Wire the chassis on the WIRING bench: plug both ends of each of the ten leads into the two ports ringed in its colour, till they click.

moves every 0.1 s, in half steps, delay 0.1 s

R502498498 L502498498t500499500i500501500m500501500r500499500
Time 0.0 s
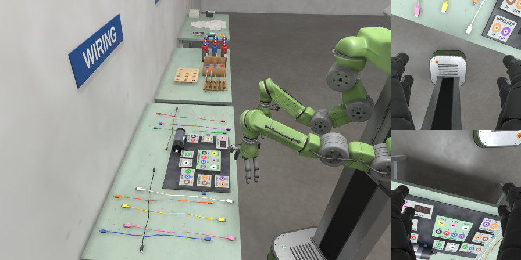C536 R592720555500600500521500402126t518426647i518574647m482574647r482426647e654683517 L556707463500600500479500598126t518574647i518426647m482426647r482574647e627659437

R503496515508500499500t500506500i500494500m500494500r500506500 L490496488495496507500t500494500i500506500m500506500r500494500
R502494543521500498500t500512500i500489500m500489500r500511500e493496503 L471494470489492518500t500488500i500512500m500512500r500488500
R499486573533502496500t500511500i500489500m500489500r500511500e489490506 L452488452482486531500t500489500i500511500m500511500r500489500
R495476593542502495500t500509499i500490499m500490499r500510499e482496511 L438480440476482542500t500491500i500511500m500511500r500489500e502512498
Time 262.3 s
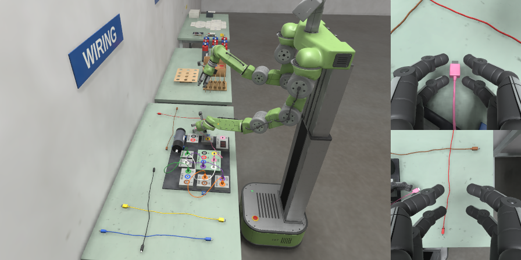C536 R514711674459591504509500600030t518477647i518523646m482523647r482477647e605681641 L506770628470562573592500538020t518518647i518482647m482482647r482518646e590706548

L503508494519500510500
L501506496513500506500
hold
L502498498
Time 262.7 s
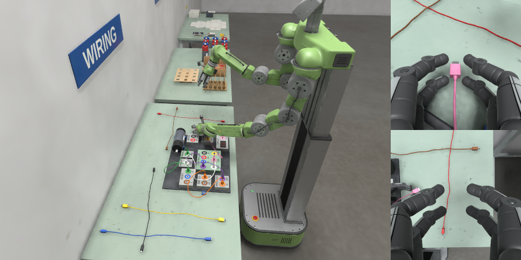C536 R514711674459591504509500600030t518477647i518523646m482523647r482477647e605681641 L506771628467550580592500538020t518518647i518482647m482482647r482518646e591709546

hold
Lt500497500i500503500m500503500r500498500
Lt500495500i500505500m500505500r500496500
Lt500495500i500505500m500506500
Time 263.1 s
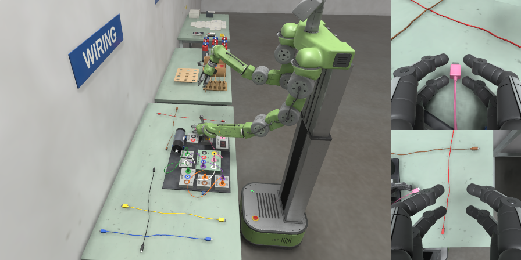C536 R514711674459591504509500600030t518477647i518523646m482523647r482477647e605681641 L506771628467550580592500538019t518517647i518482647m482483647r482517646e591709546

Lt500495500i500505500m500506500r500496500
Lt500495500i500505500m500506500r500496500
Lt500495500i500505500m500506500r500496500
Lt500495500i500505500m500506500r500496500
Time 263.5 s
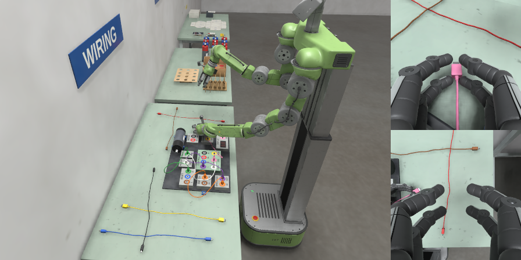C536 R514711674459591504509500600030t518477647i518523646m482523647r482477647e605681641 L506771628467550580592500538006t518510647i518488647m482489647r482513646e591709546

Lt500495500i500505500m500501499r500500501
Lt500496498i500506497m500508496r500493497
Lt500485491i500524486m500526485r500475486
Lt500479487i500531480m500533479r500467480
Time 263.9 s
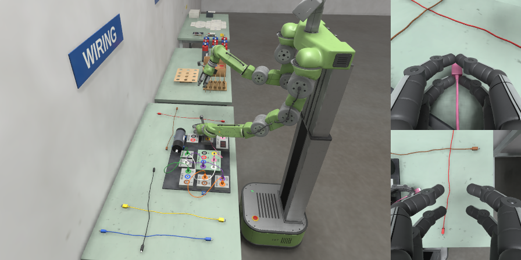C536 R514711674459591504509500600030t518477647i518523646m482523647r482477647e605681641 L506771628467550580592500538000t518506647i518492647m482492647r482512647e591709546

Lt500486492i500521488m500525486r500475487
Lt500495497i500510495m500516493r500485493
Lt500501499i500501499m500507497r500494497
Lt500501499i500500499
Lm500507497
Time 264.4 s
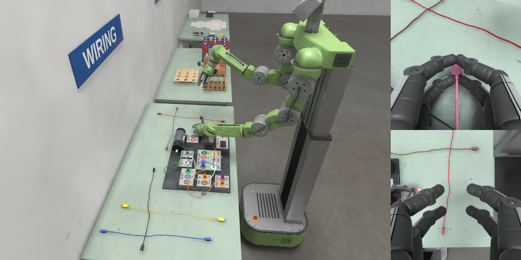C536 R514711674459591504509500600030t518477647i518523646m482523647r482477647e605681641 L506771628467550580592500538000t518506646i518494646m482492647r482512647e591709546

L502500498
Lt500492497i500511495m500517492r500484493
L500500498t500477487i500532479m500537475r500463477
Lt500473481i500538471m500543466r500456468
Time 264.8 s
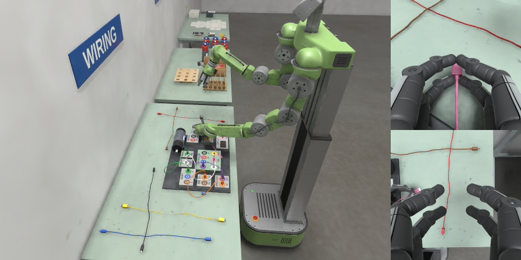C536 R514711674459591504509500600030t518477647i518523646m482523647r482477647e605681641 L506771628467550580592500538000t518506645i518494645m482492647r482512647e591709546

Lt500480487i500529480m500537475r500463477
Lt500487491i500521487m500529482r500471484
L502498498t500495496i500511494m500520490r500480491
L502490498t500501499i500501499m500510495r500490496
L502482498t500503501i500497501m500507497r500494498
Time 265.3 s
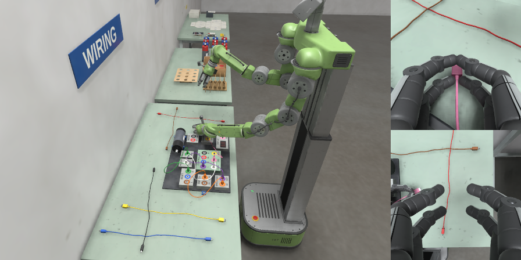C536 R514711674459591504509500600030t518477647i518523646m482523647r482477647e605681641 L506771628467550580592499538000t518506644i518495644m482492647r482512647e591709546

L502468498i500497501
L502458498498502500500
L506460499494508499500t500485492i500520488m500527484r500472485
L509466496488518498500t500471481i500538470m500544465r500455467
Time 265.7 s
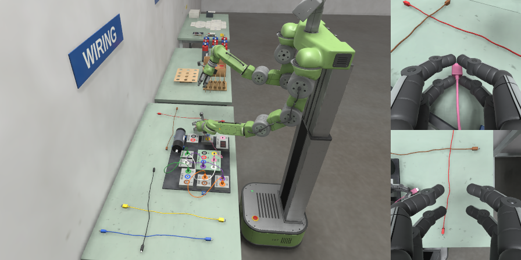C536 R514711674459591504509500600030t518477647i518523646m482523647r482477647e605681641 L506764628468551580593500537000t518508645i518493645m482492647r482513647e592709545

L514462492479530494500t500469476i500541463m500549455r500450458
L520456489471540493500t500476483i500534473m500544465r500455467
L525454488467546494500t500482488i500527481m500538473r500462475
L529458485464548495500t500489493i500519489m500531482r500469483
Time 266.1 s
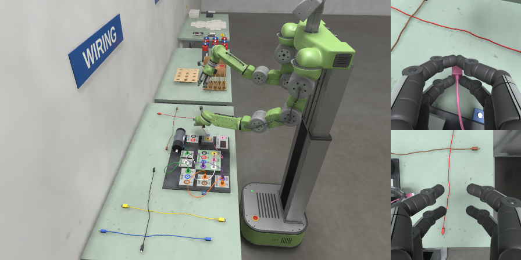C536 R514711674459591504509500600030t518477647i518523646m482523647r482477647e605681641 L510757626488565575599501515000t518504643i518495643m482492647r482512647e588703547

L532460483464548499500t500495497i500510495m500522489r500478490
L535464484463548503500t500502500i500499500m500512494r500488495
L537468485464548506500t500505501i500494502m500507497r500494497
L540472483464548508500i500494502
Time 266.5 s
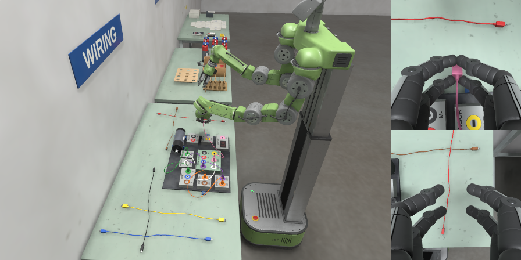C536 R514711674459591504509500600030t518477647i518523646m482523647r482477647e605681641 L516750623508581559599501484000t518507643i518495643m482492647r482513647e581694552

L540476481466548510500t500495498i500507497m500516492r500484493
L542478481467550514500t500478488i500530481m500536475r500463477
L544480480467550516500t500466475i500544460m500550453r500449456
L547482478468548519500t500470477i500540463
